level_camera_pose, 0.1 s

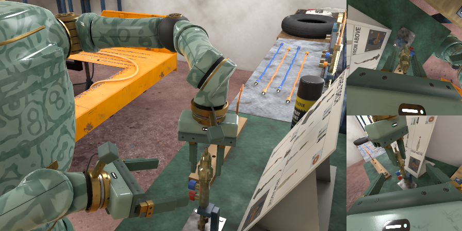R -18 394 466, 85 26 46, 48 0 -88, 110. L 64 414 532, -1 100 0, -98 -1 20, 40. Base. Camera 602, 0 48 88, 100 1 0
R496598366585526546548500412110 L516603383499600500402499520040 B500500500

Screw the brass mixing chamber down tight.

L516603383499600499404499470040
